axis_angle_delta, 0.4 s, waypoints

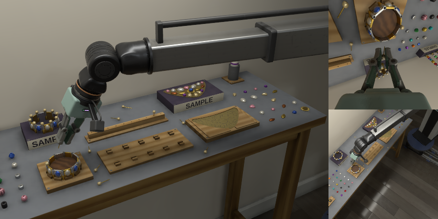R 1143 -39 935, 46 -14 -88, 85 34 40, 8. Base. Camera 1120 754 1447, -24 -83 -50, -96 28 0

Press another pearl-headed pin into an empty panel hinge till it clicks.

position: -0.3 1.5 0.3; rotation: -0.62 0.40 0.68 38.0; gripper: 0.0
base: 0.0 0.0 0.0
